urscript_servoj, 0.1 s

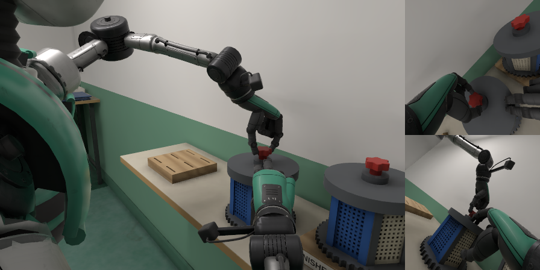R joints 40 48 -55 116 42 2 8, 501 25 118, 48 68 -55, 31 46 83, 70, tips 15 4 125, 24 90 125, 6 90 125, -10 40 66, -21 39 59. L joints 134 40 -119 108 78 -60 69, 562 109 187, -1 1 -100, -100 5 1, 19, tips 18 -23 124, 16 -68 125, 7 -45 63, -10 -42 56, -22 -41 51. Torso joints 191. Base. Camera 153 -441 413, 39 88 -28, 91 -41 -1
servoj([0.7060, 0.8345, -0.9641, 2.0266, 0.7364, 0.0263, 0.1379]) # right
rq_move(68) # right
set_thumb([0.015, 0.004, 0.125]) # right
set_index([0.024, 0.090, 0.125]) # right
set_middle([0.006, 0.090, 0.125]) # right
set_ring([-0.010, 0.040, 0.066]) # right
set_little([-0.021, 0.039, 0.059]) # right
servoj([2.3442, 0.6996, -2.0788, 1.8868, 1.3550, -1.0538, 1.1992]) # left
rq_move(204) # left
set_thumb([0.018, -0.023, 0.124]) # left
set_index([0.016, -0.068, 0.125]) # left
set_middle([0.007, -0.045, 0.063]) # left
set_ring([-0.010, -0.042, 0.056]) # left
set_little([-0.022, -0.041, 0.051]) # left
set_torso([0.191])
set_base([0.000, 0.000, 0.0000])

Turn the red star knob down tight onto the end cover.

servoj([0.7126, 0.8357, -0.9750, 2.0193, 0.7369, 0.0108, 0.1385]) # right
rq_move(108) # right
set_index([0.023, 0.075, 0.125]) # right
set_middle([0.006, 0.081, 0.125]) # right
servoj([2.2609, 0.8154, -2.0159, 1.8333, 1.5745, -0.8641, 0.5387]) # left
rq_move(244) # left
set_thumb([0.015, -0.040, 0.120]) # left
set_index([0.018, -0.053, 0.121]) # left
set_ring([-0.011, -0.042, 0.056]) # left
set_little([-0.021, -0.041, 0.051]) # left
set_torso([0.190])
set_base([0.000, 0.000, 0.0001])
